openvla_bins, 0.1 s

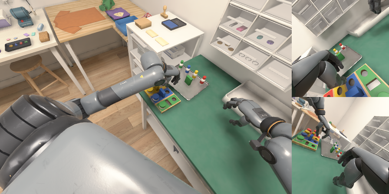R 355 72 524, -5 27 96, -13 -96 26, 44, tips 17 17 124, 26 77 125, 6 77 125, -15 77 121. L 133 -72 669, 8 52 85, -85 48 -21, 26, tips 17 -26 124, 25 -68 125, 6 -68 125, -13 -40 67. Base. Camera 610, 0 -56 -83

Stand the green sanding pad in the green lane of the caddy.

128 128 128 128 128 128 117 128 128 128 128 128 128 128 128 128 128 128 128 140 122 132 129 129 128 67 128 128 128 128 128 128 128 128 128 128 128 128 128 128 128
